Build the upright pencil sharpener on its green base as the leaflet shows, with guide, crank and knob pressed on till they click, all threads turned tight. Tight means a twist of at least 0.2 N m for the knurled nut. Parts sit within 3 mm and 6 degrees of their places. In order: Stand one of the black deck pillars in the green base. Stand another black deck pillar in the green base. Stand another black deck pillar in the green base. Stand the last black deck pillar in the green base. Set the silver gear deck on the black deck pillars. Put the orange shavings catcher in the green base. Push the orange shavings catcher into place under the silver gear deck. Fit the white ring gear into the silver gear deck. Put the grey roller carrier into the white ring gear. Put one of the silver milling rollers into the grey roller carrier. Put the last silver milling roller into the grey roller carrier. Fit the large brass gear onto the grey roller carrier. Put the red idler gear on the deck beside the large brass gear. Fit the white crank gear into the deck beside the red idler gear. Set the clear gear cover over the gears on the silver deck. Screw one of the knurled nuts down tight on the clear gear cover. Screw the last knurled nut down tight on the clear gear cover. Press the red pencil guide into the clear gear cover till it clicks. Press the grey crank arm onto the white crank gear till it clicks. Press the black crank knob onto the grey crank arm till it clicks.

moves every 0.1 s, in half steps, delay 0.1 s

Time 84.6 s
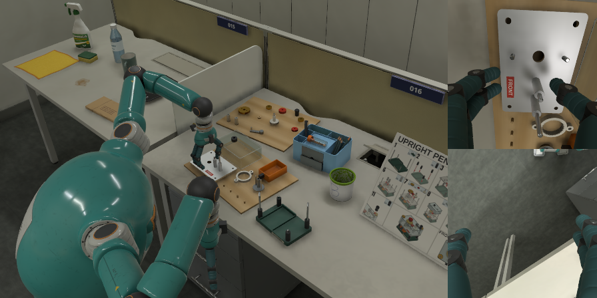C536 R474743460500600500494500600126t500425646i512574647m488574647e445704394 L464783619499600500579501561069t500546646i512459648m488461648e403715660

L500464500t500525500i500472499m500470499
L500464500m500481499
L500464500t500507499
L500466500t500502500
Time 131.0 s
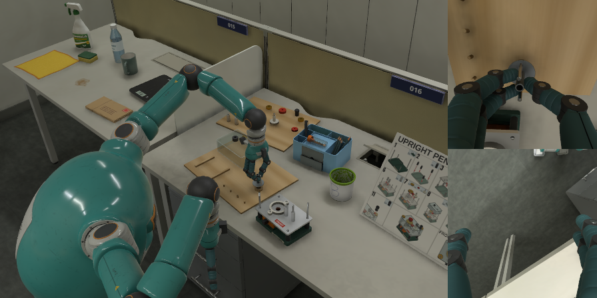C536 R474743461500600500494500600126t500425646i512574647m488574647e445704394 L509780590500600500580500561004t500510645i512488646m488490647e456706640

L520442447e525474466
L526440430498504500500e536472451
L531442418498506502500e543474439
L531448412498506502500
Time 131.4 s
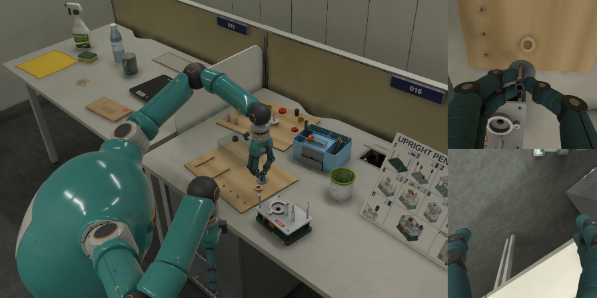C536 R474743460500600500494500600126t500425646i512574647m488574647e445704394 L513769579500600498581501559004t500510645i512488646m488490647e462702633

L533458406498506500500
L534472404498504500500
L531502412498504502500
L526534430498504502500
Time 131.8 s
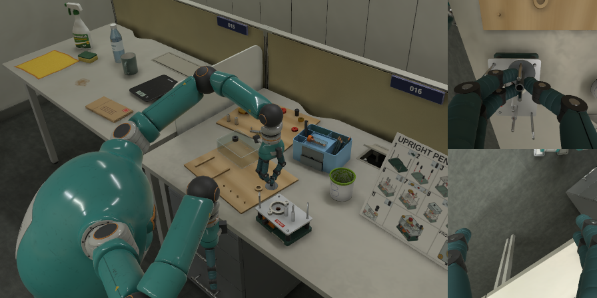C536 R474743461500600500494500600126t500425646i512574647m488574647e445704394 L520760559498600497583503556004t500510645i512488646m488490647e472699617

L515552461
L505550488
L498530502
L498512502
